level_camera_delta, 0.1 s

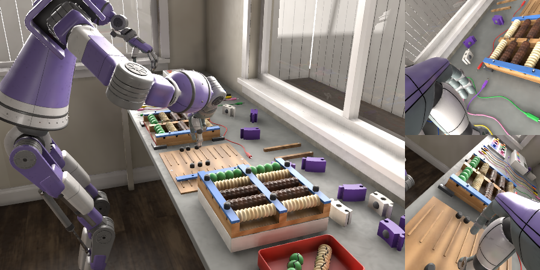R -24 530 1208, 0 100 1, -31 0 95, 26, tips 15 18 124, 16 75 126, 6 43 74, -10 40 66. L -265 415 1750, 0 100 0, -98 0 20, 61, tips 15 -9 124, 21 -85 125, 4 -85 125, -12 -85 122. Base. Camera 611, 0 39 92, 100 1 0

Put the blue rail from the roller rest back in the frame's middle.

R517500447500500500499t500500500i500500500m500500500r500500500 L500500500500500500501t500501500i500500500m500499499r500501501 B500500500
